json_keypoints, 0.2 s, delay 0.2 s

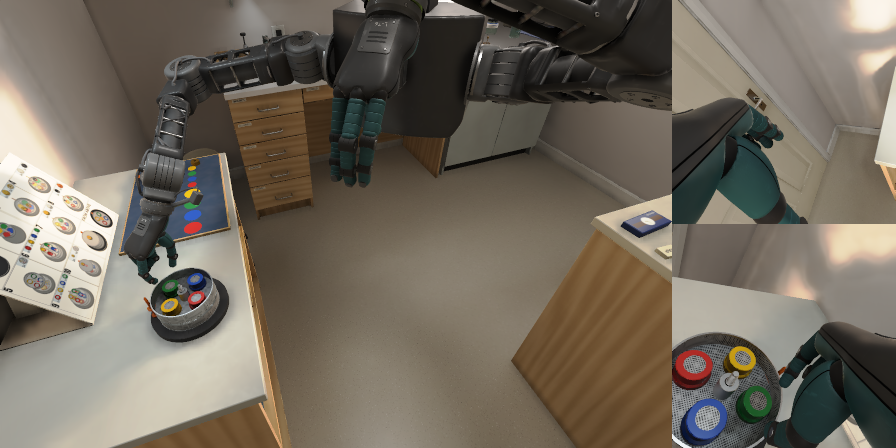R 580 -370 966, 2 -1 -100, 100 -7 2, 24, tips 14 20 124, 17 74 125, 6 44 64, -10 42 58. L 520 81 1330, 0 0 -100, -100 0 0, 96, tips 15 12 123, 21 -106 124, 4 -106 125, -13 -107 122. Base. Camera 868 211 1537, -67 -32 -67, -40 91 -4
{"right": {"points": [577.7, -368.8, 1086.1, 557.8, -368.0, 965.8, 601.6, -371.3, 966.5], "thumb": [13.8, 20.1, 123.9], "index": [17.1, 73.6, 125.2], "middle": [6.5, 44.4, 63.9], "ring": [-9.8, 42.5, 57.7]}, "left": {"points": [519.7, 80.9, 1450.2, 461.8, 80.8, 1330.2, 577.8, 80.8, 1330.2], "thumb": [15.1, 12.0, 123.1], "index": [21.1, -105.7, 124.2], "middle": [4.0, -106.2, 125.3], "ring": [-12.5, -106.9, 121.5]}, "base": [0.0, 0.0, 0.000]}

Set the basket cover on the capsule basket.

{"right": {"points": [564.8, -383.1, 1098.4, 544.5, -382.2, 978.1, 588.6, -385.5, 978.8], "thumb": [13.7, 20.0, 123.9], "index": [15.1, 74.6, 125.2], "middle": [6.5, 43.5, 73.2], "ring": [-9.8, 40.3, 65.3]}, "left": {"points": [519.7, 80.9, 1449.9, 461.7, 80.8, 1329.9, 577.7, 80.8, 1329.9]}, "base": [-0.1, 0.1, 0.000]}
